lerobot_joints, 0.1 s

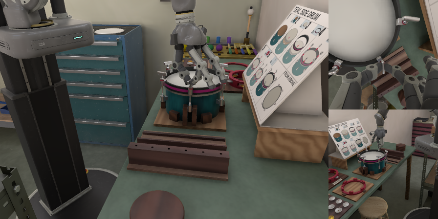R joints -53 34 -23 113 7 33 17, 514 276 182, 15 -1 -99, 99 -7 15, 1, tips 0 -13 175, 30 107 170, 0 11 177, -30 106 171. Torso joints 891. Base. Camera 954 -342 468, -59 65 -47, 75 66 -2
{"j1.pos": -53.2, "j2.pos": 34.3, "j3.pos": -23.1, "j4.pos": 112.9, "j5.pos": 6.9, "j6.pos": 33.4, "j7.pos": 16.9, "grip.pos": 0, "thumb_x.pos": 0.0, "thumb_y.pos": -13.4, "thumb_z.pos": 174.8, "index_x.pos": 30.3, "index_y.pos": 106.6, "index_z.pos": 169.8, "middle_x.pos": 0.0, "middle_y.pos": 10.5, "middle_z.pos": 177.2, "ring_x.pos": -30.3, "ring_y.pos": 106.1, "ring_z.pos": 170.8, "t1.pos": 891.3, "forward.pos": 0.0, "left.pos": 0.0, "turn_left.pos": 0.0}

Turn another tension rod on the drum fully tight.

{"j1.pos": -60.0, "j2.pos": 37.0, "j3.pos": -30.2, "j4.pos": 111.1, "j5.pos": 9.0, "j6.pos": 37.2, "j7.pos": 32.8, "grip.pos": 0, "thumb_x.pos": 0.0, "thumb_y.pos": 12.4, "thumb_z.pos": 160.9, "index_x.pos": 30.3, "index_y.pos": 98.6, "index_z.pos": 173.8, "middle_x.pos": 0.0, "middle_y.pos": -28.4, "middle_z.pos": 152.2, "ring_x.pos": -30.3, "ring_y.pos": 99.1, "ring_z.pos": 174.8, "t1.pos": 891.3, "forward.pos": -0.1, "left.pos": 0.0, "turn_left.pos": 0.0}
